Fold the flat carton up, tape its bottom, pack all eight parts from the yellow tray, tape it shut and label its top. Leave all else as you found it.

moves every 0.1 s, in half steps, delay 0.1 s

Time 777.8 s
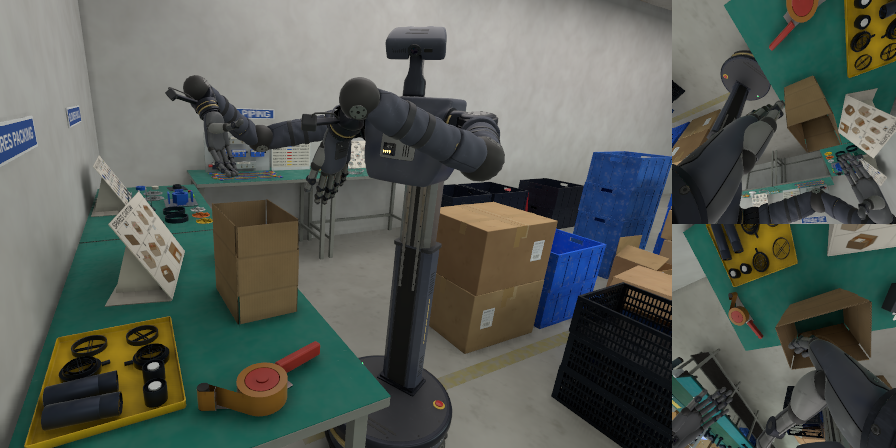C518 R435532505584528454470595503096t515474615i521618617m504619618r488619615l471616593e435532590 L485529465441513579476403499030t556396574i526356597m504347602r482355598l460377585e579524453

R491524534475464546500t500503502i500493504m500495503r500496503l500491507 L495516538487536518500
R491524534476462545500t500504502m500495502r500496502e500502552 L496516540487536518500
R489524535476460542500t500506503r500498501 L496518537485536517500
R490524537475458540500i500499500m500500501 L498520535484538518500
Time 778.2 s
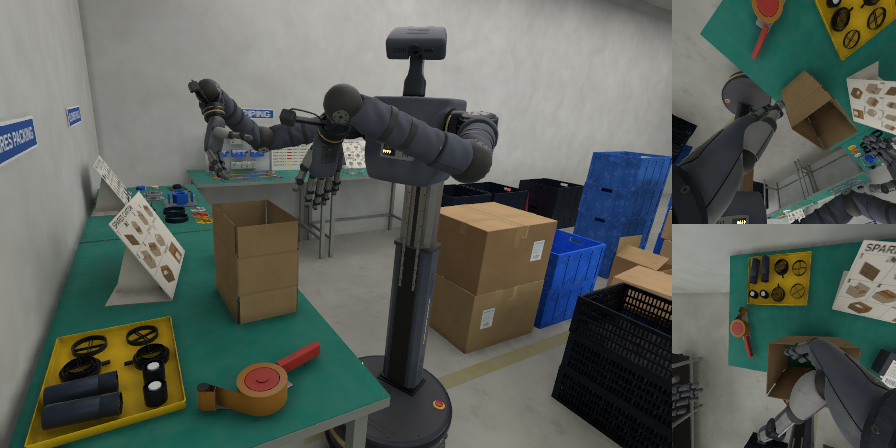C518 R433538512582548468444580477096t515480619i521606624m504609624r488609621l472606601e435533601 L484533472460515590489401512030t556396574i526356597m504347602r482355598l460377585e574525455

R490524537475458540500t500508502i500495502m500496501 L499520534485540519500
R492522535473458539500t500500501i500501499m500499500 L500520533485540519500
R492522535473456536500t500503501i500502499m500499500 L503522530484538518500
R492522538473456536500t500500501i500504499 L505524528484538518500
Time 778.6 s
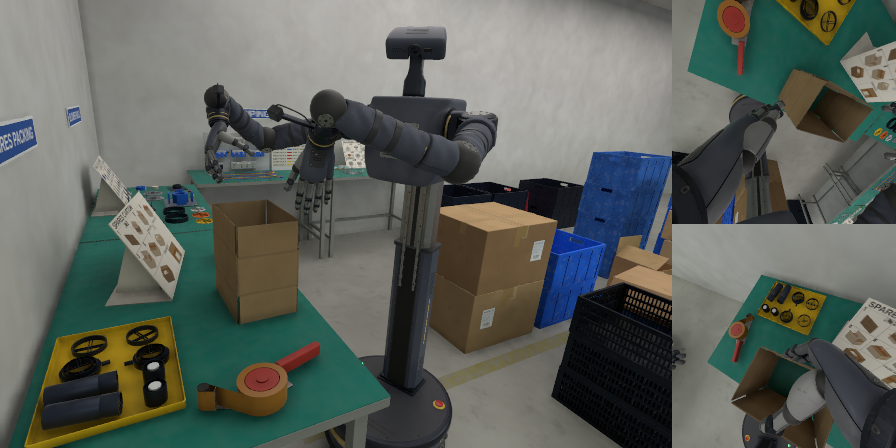C518 R430545522570569483436549440096t515488622i521601626m504605625r488607622l472604602e436535614 L485538481489523597511404525030t556396574i526356597m504347602r482355598l460377585e569527457

R492522538473456536500 L505526526485540519500
R493522539472456535500 L504526524487540518500
R493522539472454532500 L504528521487538518500e490496504
R493522539471454530500 L504530518485538519500e496484498
